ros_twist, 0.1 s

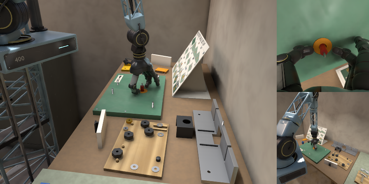R 424 400 35, 2 12 -99, 13 98 12, 49, tips 0 -36 161, 30 94 177, 0 36 166, -30 95 177. Base. Camera 942 -490 518, -47 77 -44, 86 52 -1

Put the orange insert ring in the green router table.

twist: {linear: {x: -0.003, y: -0.001, z: 0.005}, angular: {x: 0.00, y: 0.00, z: 0.00}}
gripper: {position: 0.053}
thumb: {thumb_x: 0.000, thumb_y: 0.000, thumb_z: 0.000}
index: {index_x: 0.000, index_y: 0.000, index_z: 0.000}
middle: {middle_x: 0.000, middle_y: 0.000, middle_z: 0.000}
ring: {ring_x: 0.000, ring_y: 0.000, ring_z: 0.000}
cmd_vel: {linear: {x: 0.000, y: 0.000}, angular: {z: 0.00}}
